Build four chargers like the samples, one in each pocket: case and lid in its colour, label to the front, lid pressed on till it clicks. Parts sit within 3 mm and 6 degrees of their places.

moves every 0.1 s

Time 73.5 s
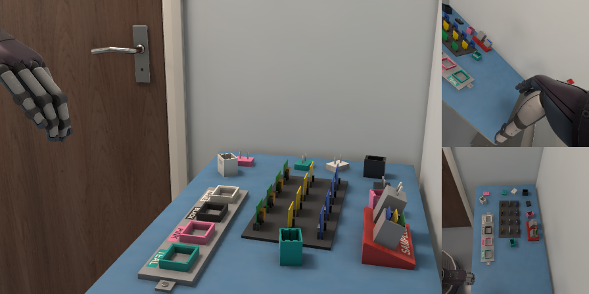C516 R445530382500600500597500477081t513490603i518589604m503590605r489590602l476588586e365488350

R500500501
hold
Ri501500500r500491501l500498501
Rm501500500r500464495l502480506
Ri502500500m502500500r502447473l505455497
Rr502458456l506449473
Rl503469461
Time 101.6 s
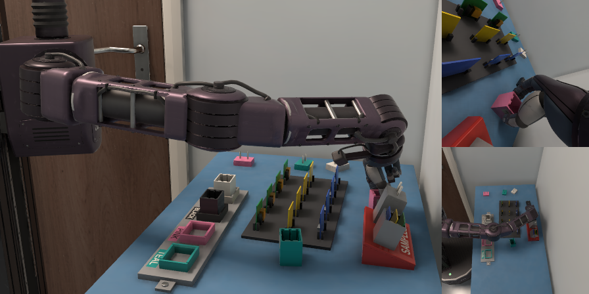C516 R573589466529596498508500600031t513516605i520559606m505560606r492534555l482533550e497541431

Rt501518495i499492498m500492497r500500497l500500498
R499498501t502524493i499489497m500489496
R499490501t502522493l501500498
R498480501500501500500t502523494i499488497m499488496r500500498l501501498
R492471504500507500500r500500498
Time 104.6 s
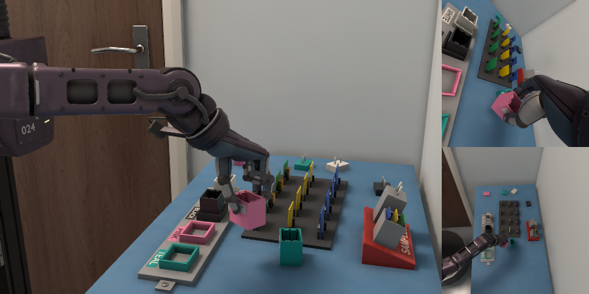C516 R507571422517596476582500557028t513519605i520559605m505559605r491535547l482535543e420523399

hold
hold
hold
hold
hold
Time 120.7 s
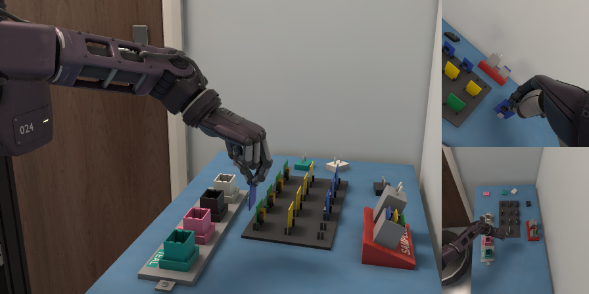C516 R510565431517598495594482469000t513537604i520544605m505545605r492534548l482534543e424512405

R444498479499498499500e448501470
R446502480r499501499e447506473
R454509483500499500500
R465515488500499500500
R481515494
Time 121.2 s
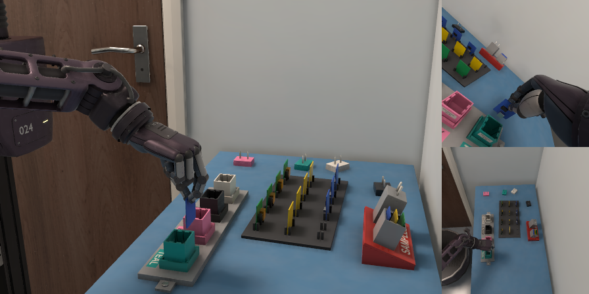C516 R486568421519598494594480472000t513537604i520544605m505545605r491535547l482535543e401516393

R493512498
R499507500
hold
hold
hold
R499502501500500499500
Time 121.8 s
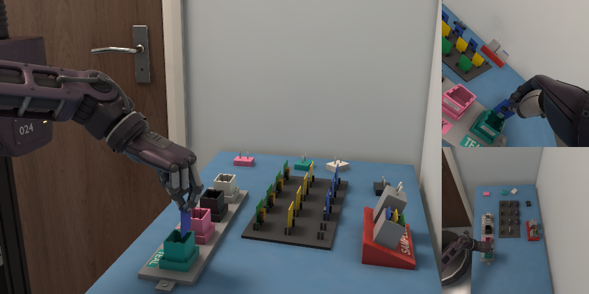C516 R485570421519598494594480472000t513537604i520544605m505545605r491535547l482535543e399518392

R499504502499500498500
R499508502
R499511502
R499515501
R500518501
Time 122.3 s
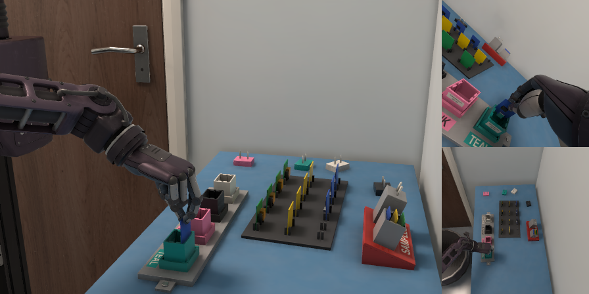C516 R484576421521598493594478472000t513537604i520544605m505545605r491535547l482535543e400520392

R500518501
R500516501
R500510501
hold
hold
hold
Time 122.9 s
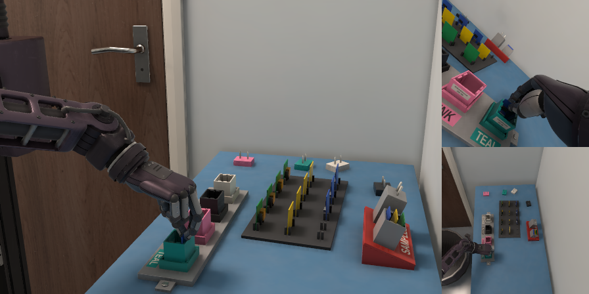C516 R485581421521598494594478472000t513537604i520544605m505545605r491535547l482535543e401524392

Rt503521490i497487495m499489494
Rt500499500i500499500m500499500
Rt500498500i500502500m500502500
Rt500497500i500504500m502504500
hold
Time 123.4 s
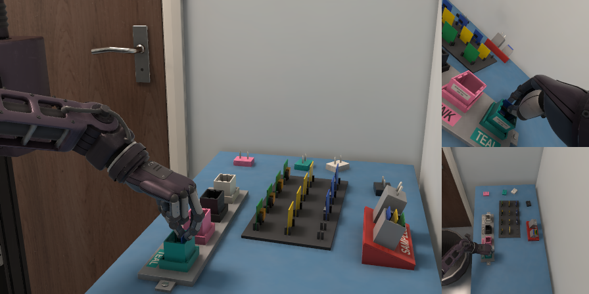C516 R485581421521598494594478472001t512534604i520547606m504547605r491535547l482535543e401524392

Ri500502500m501502500
Rt500498500m501500500r500500501l500499502
Rt501498500m501500500r500499505l500499504
R499495501t501498500
R499488501t500498500r500499503e496491500
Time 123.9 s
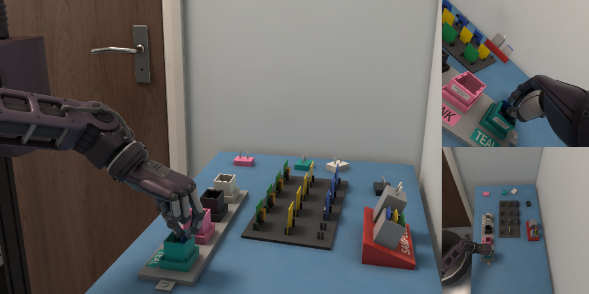C516 R484580421521598494594479472005t513531604i520549606m505548605r491534552l482534547e401523392

R506480504t500495500i500504499m500504500r500500502l500500501
R517476512500501501500l500500501
R530478519i500503500r500500502l500500501
R540484525501501502500l501500501
R545491528501501502500r500500502l501500501
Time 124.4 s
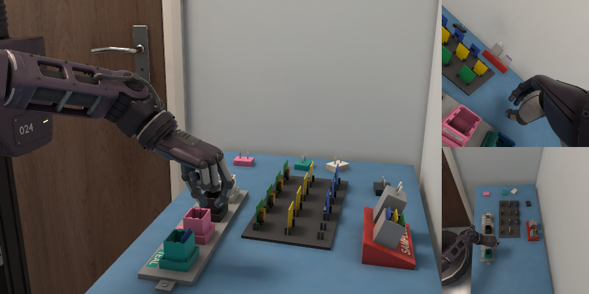C516 R497571428518598494594481471014t513526604i520552605m505552605r491534554l482533548e411516397

R546496529501501502500l500500501e549491531
R545500529500501502500l500500501e546494533
R545503529500502502500e544500535
R545507529e542505537
R543512528501501501500
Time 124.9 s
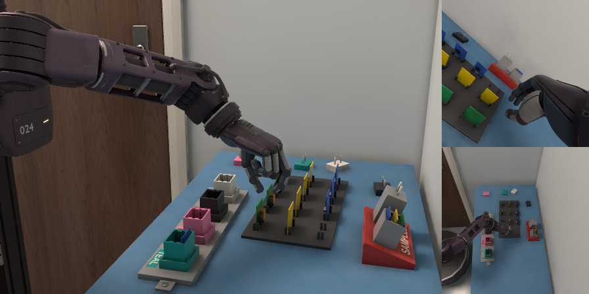C516 R519573442514599495594485468014t513526604i520552605m505552605r491534555l482533549e434514414

R535515523
R524516516500501500500
R512514508
R504507503
R500502500500500500500
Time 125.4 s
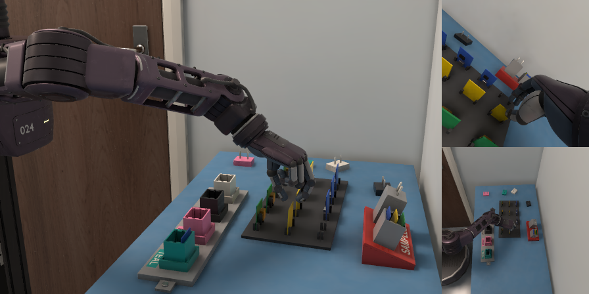C516 R528579448513599495593486467014t513526604i520552605m505552605r491534555l482533549e444520424

hold
hold
R499508501
R499515501t500504500i500495500m500496500l501499501
R500513501
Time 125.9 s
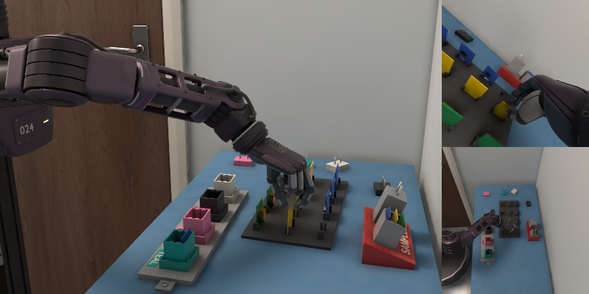C516 R528582448513599495593486467012t513527604i520551606m505552605r491534555l482533550e444522424

Rt500504500i500494500m500496500
R499500502t500504500i500494500m500496500
Ri500494499m500496500
Rt500504500i499496499m500496500
R500497501t500501500i499499500m500495500
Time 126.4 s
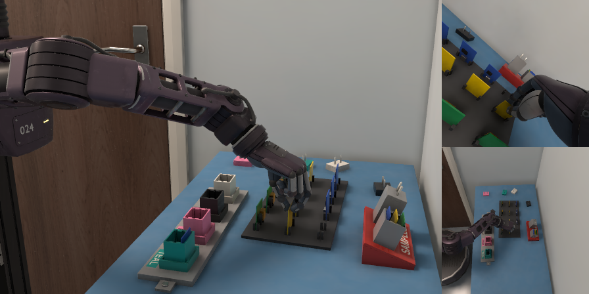C516 R528583448513599495594486467000t513532605i520544605m505545605r491534555l482533550e444523424

R500486501t502515494i497492497m499494497r500500499l500500499
R498474500t504530483i495484492m499488491r500500497l500500498
R488468494500500499500t507539472i494478487m498483487e487478489
R477468488500499499500l501500498
R465473481500499499500t507537474m499482488r500500498l501501498
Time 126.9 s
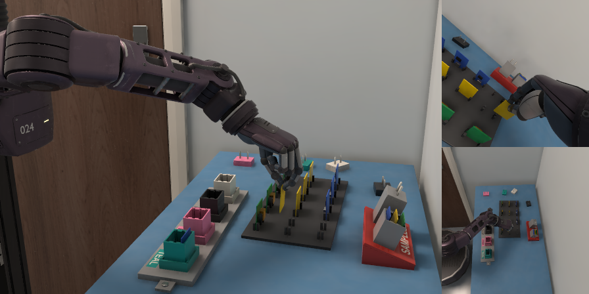C516 R523571445514599495594485468000t513536603i520543605m505543604r492534553l482533548e440515420

R459478478499499499500t506536474i493478487r500500498
R455483476499499498500r500500498l500500498
R455486476
R454490475500499499500r500500498l500500498e454496469
R454493475499498499500e452499472
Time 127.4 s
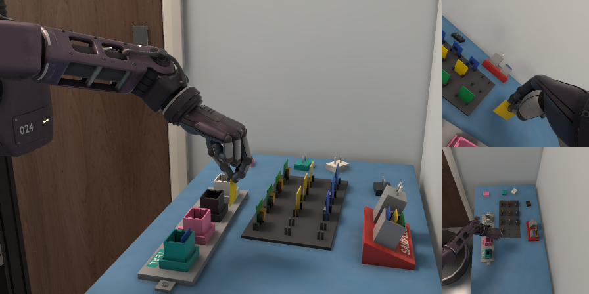C516 R503564433517598495594482470000t513536603i520543605m506544604r492534550l482533545e420511403

R453497475499498499500e450505473
R454501476499499499500r500501498l500501499e449510475
R462508480500499499500
R473515486
R486515492
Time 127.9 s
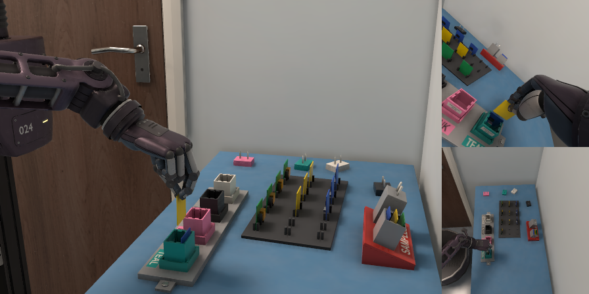C516 R483567422520598494594479472000t513536603i520543605m506544604r492535548l482534544e398516392

R495512497
R499507501
hold
R500500501
hold
hold
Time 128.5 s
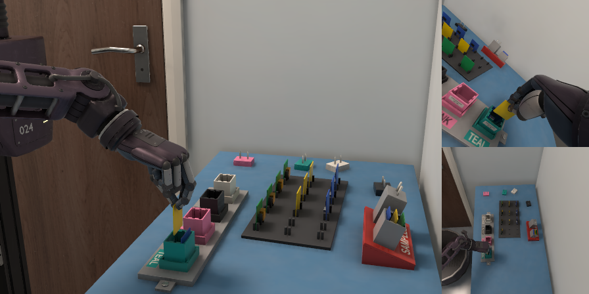C516 R482569421520598494594480472000t513536603i520543605m506544604r492535548l482534544e397518392

R500501501500501499500
R500503501501502498500
R500505502502503498500
R500505502502503498500
R500507502501502499500
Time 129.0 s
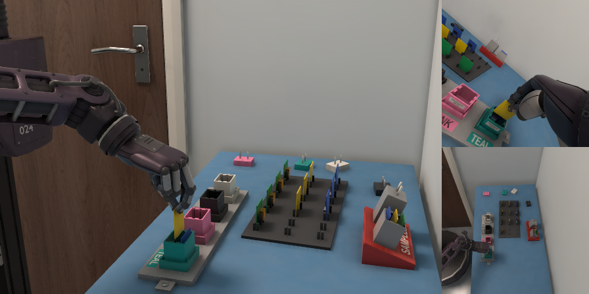C516 R482571422522597496592478468000t513536603i520543605m506544604r492535548l482534544e397519391

R499511501
R499515501
R500516501
R500516501
R500514501t506535475m498481487r500501499l500501499
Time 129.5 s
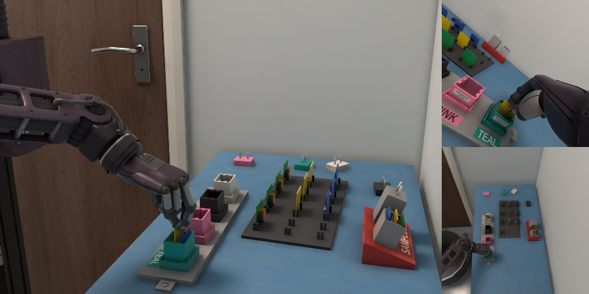C516 R482579422522597496592478468000t513536603i520543605m506544604r492535548l482534544e399523391

R500509501
hold
hold
hold
Rt503520490i496488494m499490494
R500498500t501500500i500499500m500499500
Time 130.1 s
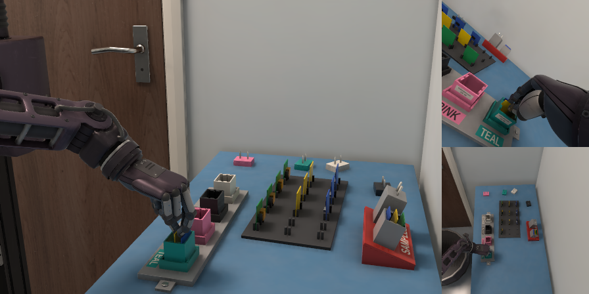C516 R482581422522597496592478468000t513535603i520543605m504544604r492536547l482535543e399524391

R500497500t500498500i501502500m500502500
R500497501t500497500i501503500m501504500
R499496501
R499494501
R500491501i500503500r500500501l500500501e499494501
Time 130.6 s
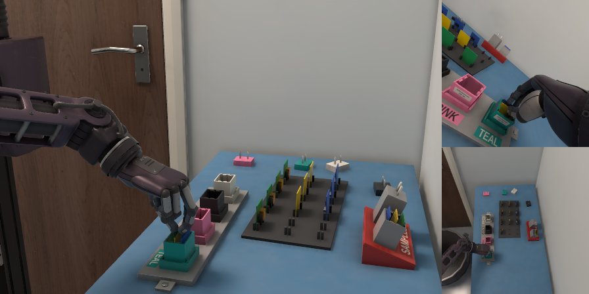C516 R482579422522597496592478468003t513531603i520546606m505548604r492536547l482535543e399523391

R502488503t500496501i500506500m500504501r500499505l501497503e501491502
R511482512500500501500t500495501m500505501r500499504l500499503e514485507
R522478522500500502500l501498503
R534481532500500503500r500498503l500500504
R540490537499501503500
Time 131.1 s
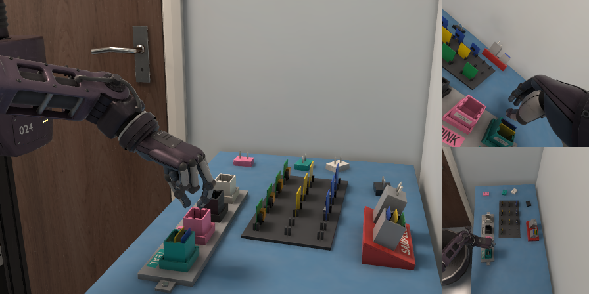C516 R490571429520598496593480468013t512527604i520552606m505552605r492534552l482533547e408516396

R543498540499500503500r500499503e554487533
R542503541500500503500l500500501
R541509540500500502500
R538515537500500502500r500501501l500500501
R528518527
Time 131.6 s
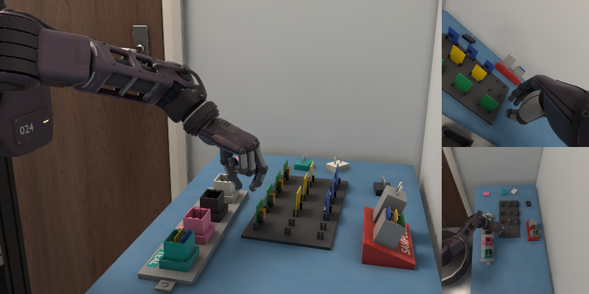C516 R509573446515599496593485467013t513527604i520552606m505553606r492533555l482533549e434514413

R517518517500500501500
R507512508
R502505503
hold
hold
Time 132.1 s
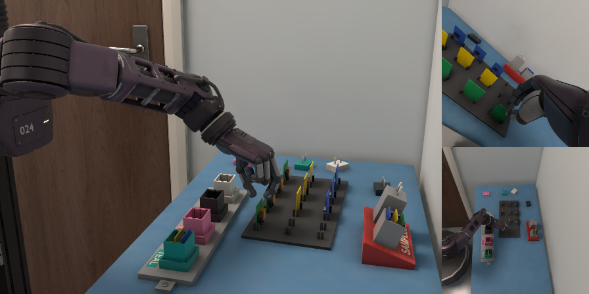C516 R515579452513599496593486467013t513527604i520552606m505553606r492534555l482533550e439518418

hold
hold
R500508501e502501502
R500515501t500505500i500494500m500495500
R499513502
Ri500493500m500494500
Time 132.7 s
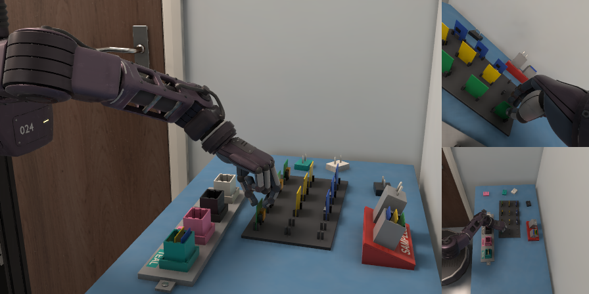C516 R515583452513599496593486467009t513529604i520549606m505550606r492534555l482533550e440520418

R499500501t500504500i499493499m500494499
Rt500504500m500494499
Rt500504500m500496500
Rt502516494i498492497m500494497r500500499l501500499
Rt504531482i496485492m499487491r500500498l501500498
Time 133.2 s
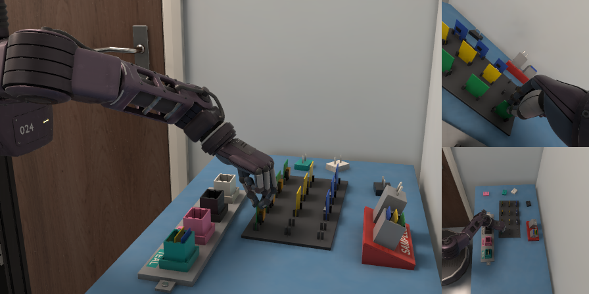C516 R515583452513599496593486467000t513533605i520543606m505543606r492534555l482533550e440520418

R500498501t507540470i494478487m498481485r500500497
R500487501t507538472l500500498
R498474500i494477487m498480486r500500498l500500498
R488466493499499499500r500500498
R477465484r500500498l500500498
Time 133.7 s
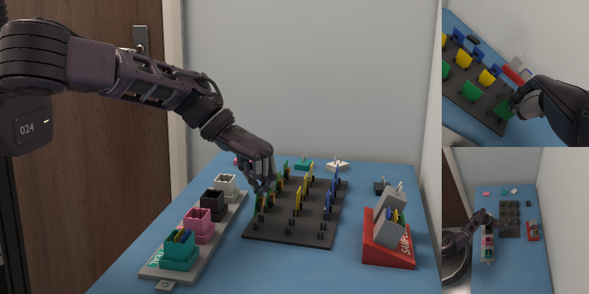C516 R515577452513599496593486467000t513536603i520543606m505543605r492534552l482533547e437516417

R467470474499499498500e463481471
R461476469499499498500t506537474r500500498l500501498e457486468
R458482466499498498500e451493466
R456487465499498498500e447502466
R455493464r499501498l500501498e443506468
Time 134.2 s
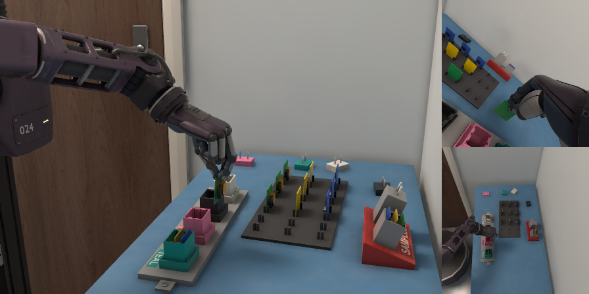C516 R495564436518598494594481470000t513536603i520543606m505543605r492534549l482534544e415510401

R457498465499499498500
R464507471
R473514479499499499500
R485516489r500501500
R494512497
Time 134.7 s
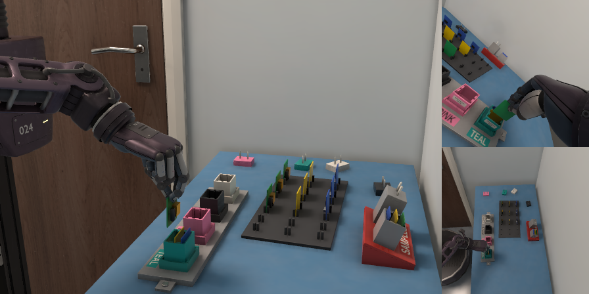C516 R480568422521598494593478472000t513536603i520543606m505543605r491535547l482535543e395518391

R500506501
hold
R500500501
hold
hold
R500501501501500499500
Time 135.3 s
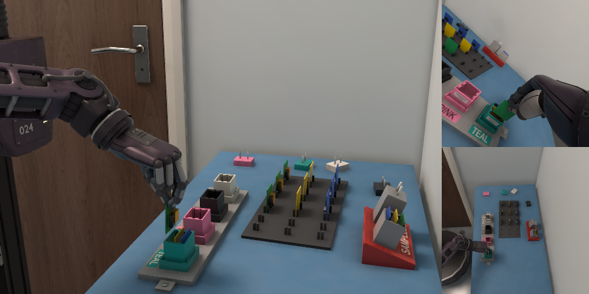C516 R480569422520598493594479472000t513536603i520543606m505543605r491535547l482535543e395519391

R500503501502500497500
R499505500502500496500
R499505500501500496500
R499507501501500498500
R500510501
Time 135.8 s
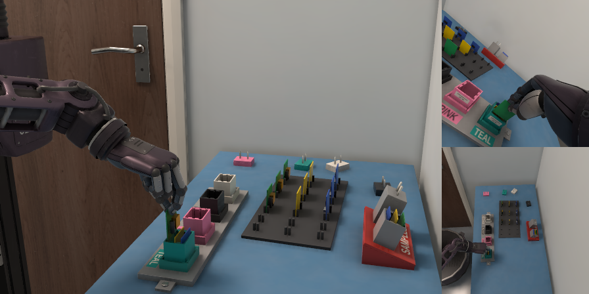C516 R479572422525597496592475471000t513536603i520543606m505543605r491535547l482535543e394522390

R500514501
R500517501
R499517501
R499515501e504504501
R500509501
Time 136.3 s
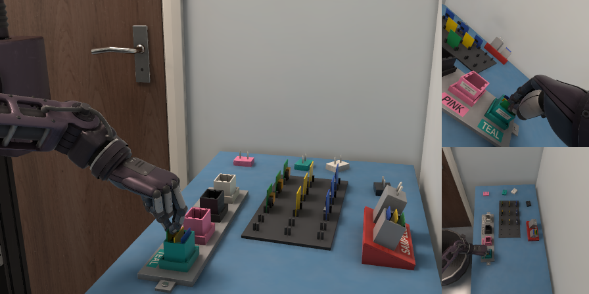C516 R479580422525597496592475471000t513536603i520543606m505543605r491535547l482535543e395525390

hold
R500500501
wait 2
R500499501t503521490i497487494m499489493
R500498501t501500500i500499500m500499500
Rt500498500i502502500m501502500
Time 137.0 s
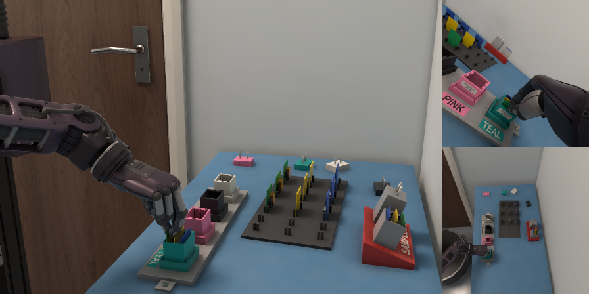C516 R479580422525597496593475471000t512534604i515544606m504544605r491535547l482535543e395525390

R500497501t501497500i504504500m501504500
R500496501t500498499i501504499m500504499
R500494501i501505500
R500491501i501507500r500500501l500499501
R502488502t500495501i500506500m500504501
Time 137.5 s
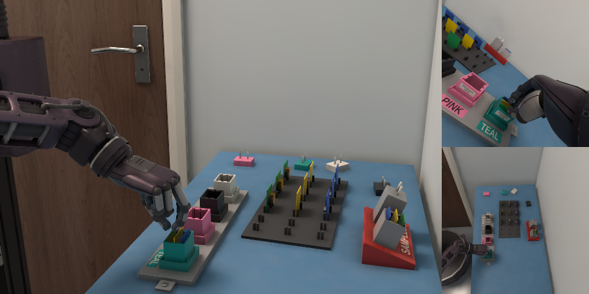C516 R480579422525597496592475471004t513531603i520548606m505548604r491535547l482535543e395524390

R513483509m500504501r500499505l500498504
R527480516500501501500r500499504
R539483523499501502500
R546489527499501502500r500500502l501500501e552482524
R548494529500501502500l501500501e553485529
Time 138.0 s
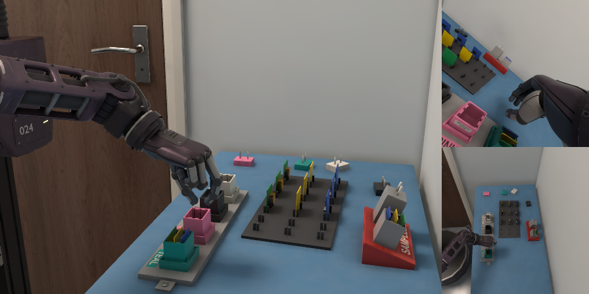C516 R493571430523597496593477470013t512527604i519553606m505552605r492534552l482533547e411517397

R549496530500501502500r500500502l501500501e551489532
R548498529500501502500l500500501e548495534
R548500529500500502500r500500502l500500501e545499536
R549502529500500502500l500500502e542502539
R548504529500501502500
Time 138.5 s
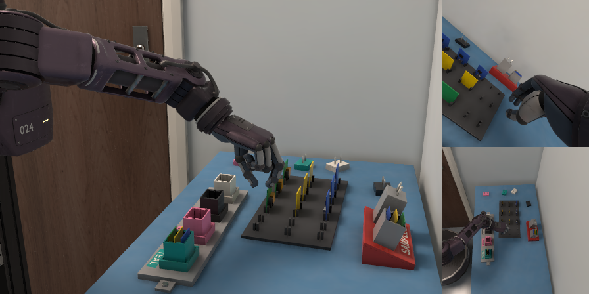C516 R517570444518598496593482469013t512526604i519553606m505552605r492534555l482533549e434514414

R548505529500501502500
R548506528
R547510527499501501500
R545513526499501501500
R534515521
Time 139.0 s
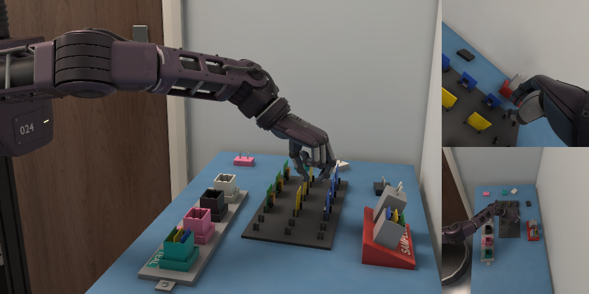C516 R541574458514599496593485468013t512526604i519553606m505552605r492534555l482533550e452523439

R521515513500500500500
R509510505
R503504501
hold
hold
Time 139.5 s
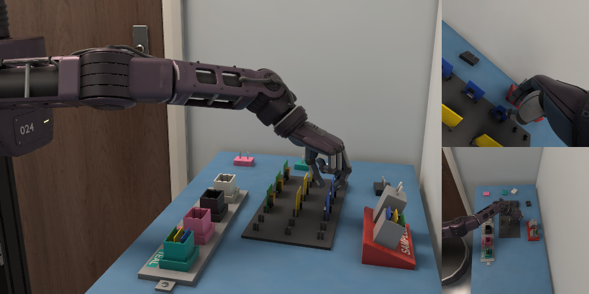C516 R547579462514599496594486468013t512526604i519553606m505552605r492534555l482533550e455529447

R499500500
R499504500
R499513500
R500515500
hold
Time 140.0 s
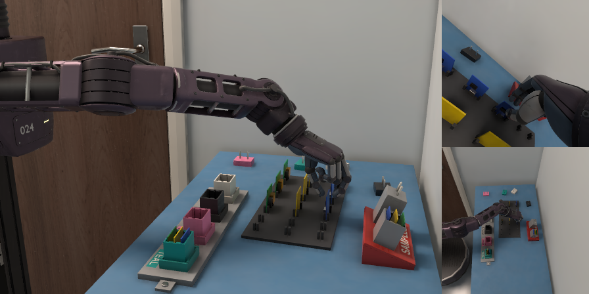C516 R547583461514599496593486468013t512526604i519553606m505552605r492534555l482533550e455531448

R499502501
hold
Rt500504500i501494499m500495500
R500499500
Rt500504500i500494500m500495500
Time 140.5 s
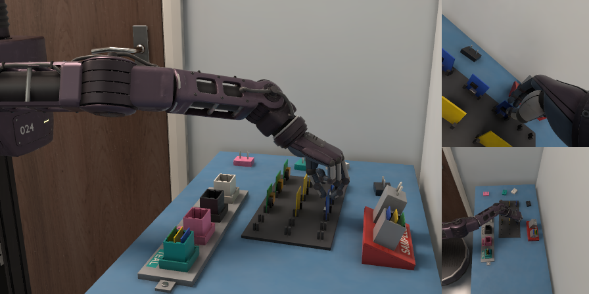C516 R547583461514599496593486468007t513529604i520548605m505549605r492534555l482533550e455532448

Rt500504500i500496500m500495500
Rt500504500i500495500m500495500
Rt500504500m500496500
R499493501t500501500i499499500m500499500
R499481501t502517492i497492496m499492495r500500499l500500499
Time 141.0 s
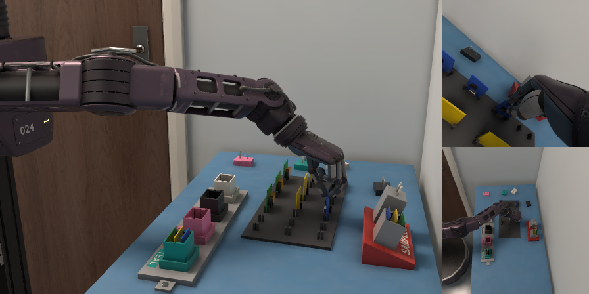C516 R547582461514599496594486468000t513532605i520544606m505544606r492534555l482533550e455531448

R492470498t505532481i495485491m499485489r500500497l500500498e495476489
R478466493499500500500t507540471i495480487m498480485l501500498
R463469487499499499500t507538473i494480488m499481486l501501498
R453476484r500500498l501501498
R447482482500499499500r500500498
